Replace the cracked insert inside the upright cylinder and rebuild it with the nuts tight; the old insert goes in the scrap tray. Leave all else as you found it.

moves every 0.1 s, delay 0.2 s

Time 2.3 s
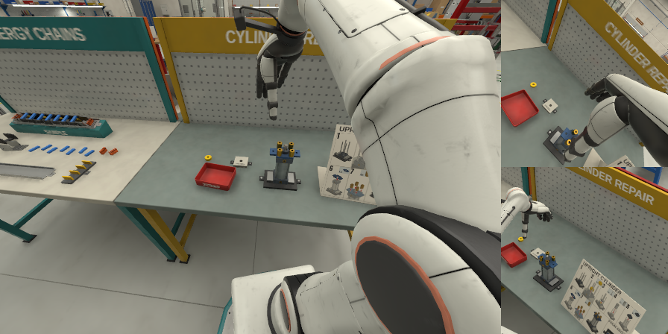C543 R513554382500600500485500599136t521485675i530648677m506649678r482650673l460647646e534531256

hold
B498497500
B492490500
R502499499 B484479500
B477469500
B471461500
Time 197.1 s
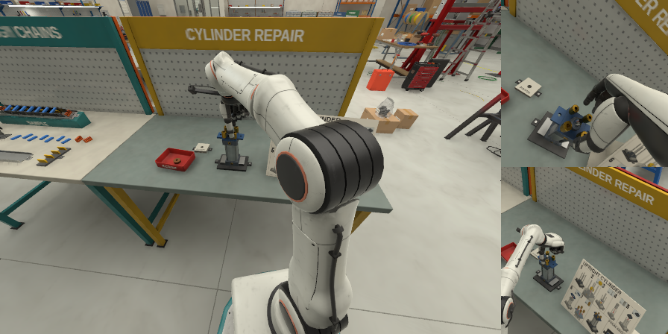C543 R476596418501600501511499599053t516514677i521614678m508562605r486557593l470555584e521536290

R480500472t517514501
R500498467
R521498478t498500500
R533499492t496497500
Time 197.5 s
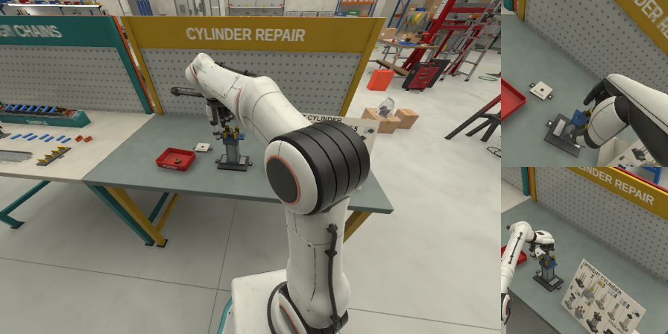C543 R467597411501600501511499599046t526521677i521614678m508562605r486557593l470555584e520536288

R540500495t495497500
R540499493i497489500
R537498494t499499500
R532499507
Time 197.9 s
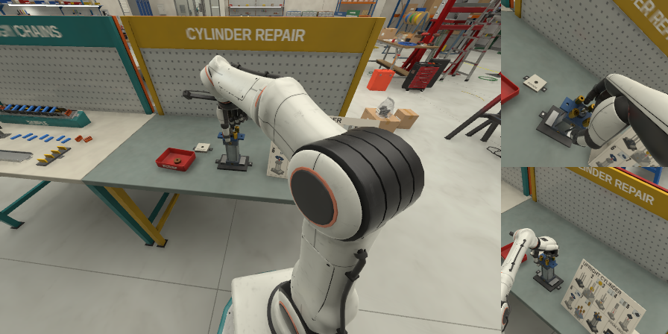C543 R480597407500600502511498599049t522519677i522616678m508562605r486557593l470555584e525533280

R522499525i497488499
R500499532i499496500
R481501519i500501500
R470499506
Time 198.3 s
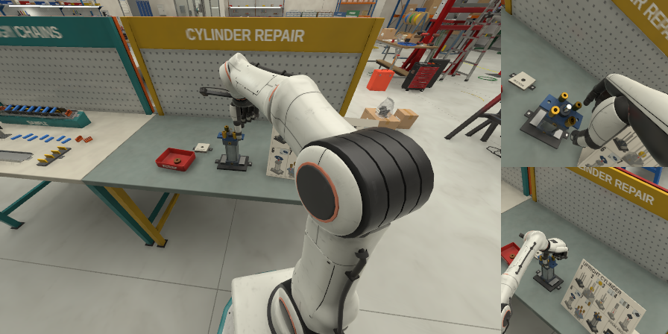C543 R490596414500600501511499599048t521518677i521613678m508562605r486557593l470555584e527533280

R463499503
R460499505t517509502
R462499506t513514501
R471500492t509507500
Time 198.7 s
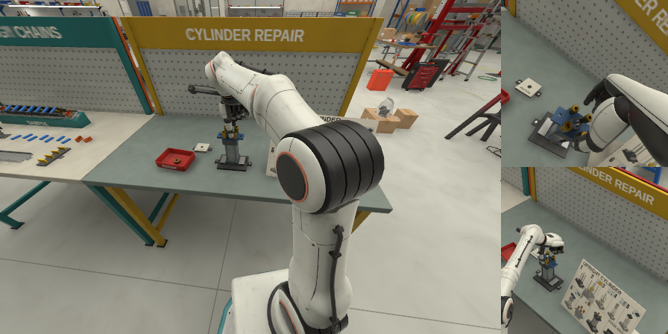C543 R476597418501600501511499599053t515514676i521614678m508562605r486557593l470555584e521536290

R480499472t516514501
R501498467
R521498479t499500500
R533499492t496497500
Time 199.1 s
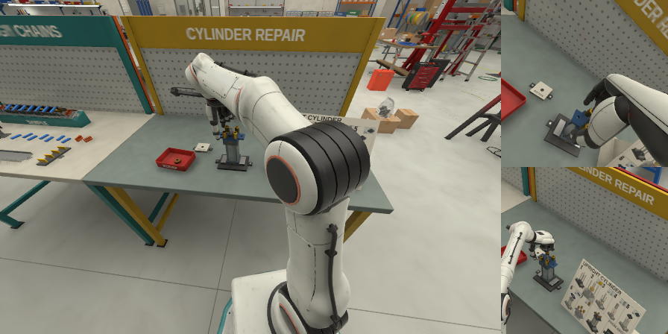C543 R467597411501600501511499599046t525520677i521614678m508562605r486557593l470555584e520536288

R540500495
R540499492i498489500
R536498494i500497500
R532500507
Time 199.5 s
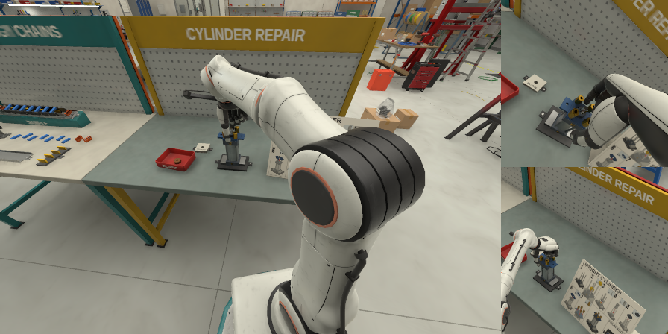C543 R480597407500600502511498599049t522519677i522616678m508562605r486557593l470555584e525533279

R522500526i497487500
R501499532i499496500
R481500519i500500499
R469499506i500502500
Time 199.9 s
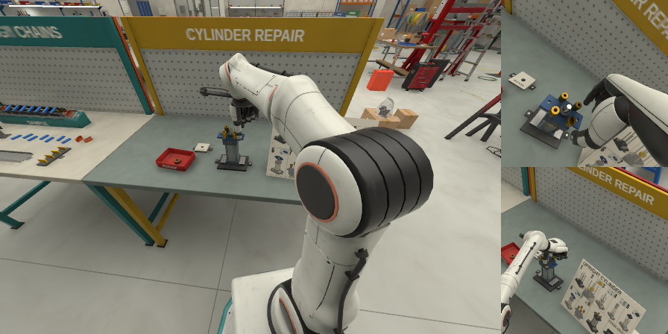C543 R490597414500600501511499599048t521518677i521613678m508562605r486557593l470555584e527533280

R463499503t508503500
R460499504t518508501
R462499506t515515501
R471500492t509507501
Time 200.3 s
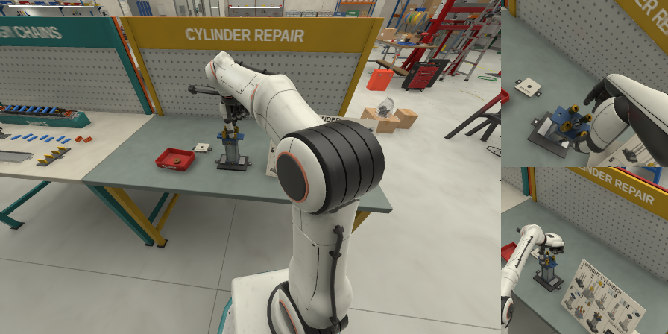C543 R477596418501600501511499599054t518513676i521615678m508562605r486557593l470555584e522535288

R480499472t516514502
R500498467t504509500
R521498480t498500500
R533499492t496497500
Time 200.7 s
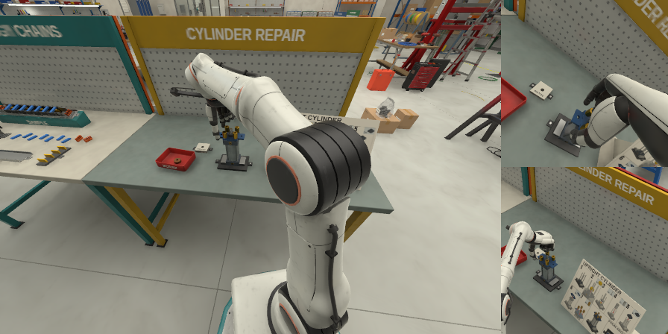C543 R468597410501600502511498599046t526521677i521615678m508562605r486557593l470555584e521534285

R540500495
R541499493i497489500
R537498496
R531500499i497495499
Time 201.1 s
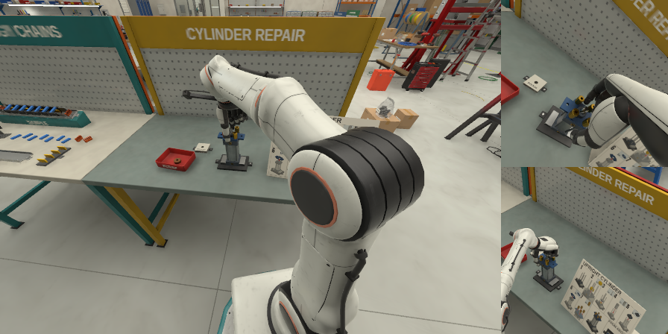C543 R480597407500600502511498599049t522519677i522616678m508562605r486557593l470555584e525533280

R518500498i498489499
hold
Ri501500500
Ri501502501
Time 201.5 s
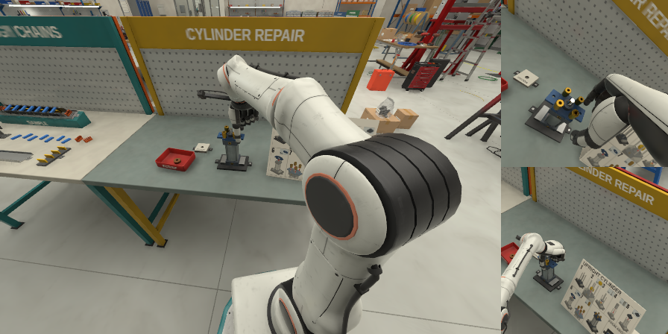C543 R489597407500600501511499599048t521518677i521613678m508562605r486557593l470555584e528532276

R501499499
R502499502i500501500
R503499518
R502499532
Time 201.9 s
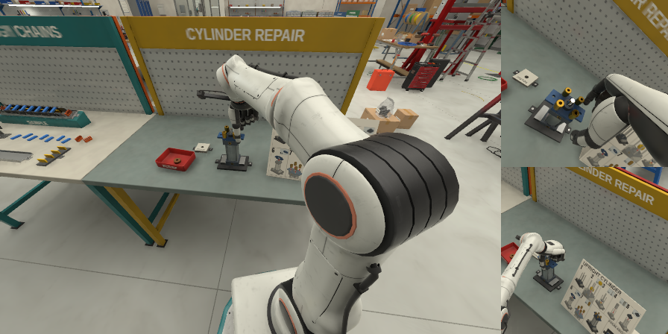C543 R489597407501600501511499599049t522518677i522615678m508562605r486557593l470555584e528532276

R489501525
R475500510
R466498503t504502500
R461498503t514505501
